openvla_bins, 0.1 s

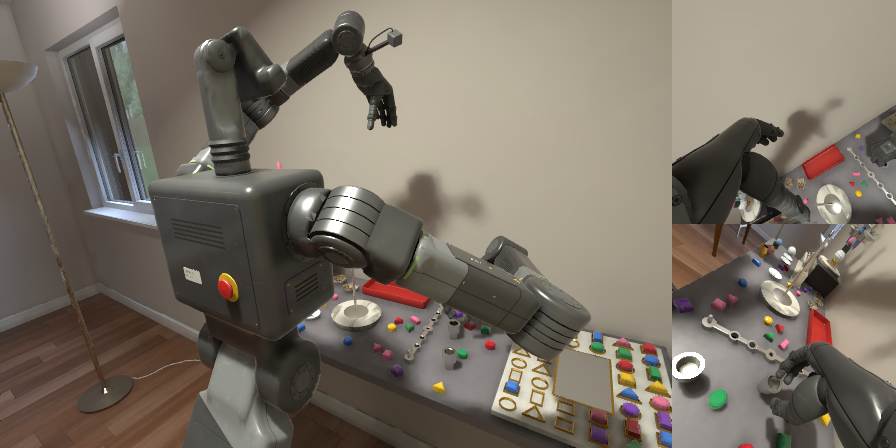R 335 248 923, 10 95 29, -73 -13 67, 26, tips 15 26 125, 24 67 125, 7 67 125, -10 40 65, -21 39 60. L 117 -255 864, 9 95 29, -58 28 -76, 96, tips 15 12 123, 21 -106 124, 4 -106 125, -13 -107 122, -28 -104 102. Base. Camera 608, -9 -95 -29

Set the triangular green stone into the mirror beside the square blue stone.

111 129 136 128 130 128 68 128 128 128 128 128 128 128 128 128 128 128 128 128 128 128 128 128 128 128 128 128 255 128 128 128 128 128 128 128 128 128 128 128 128 128 128 128 128 128 128
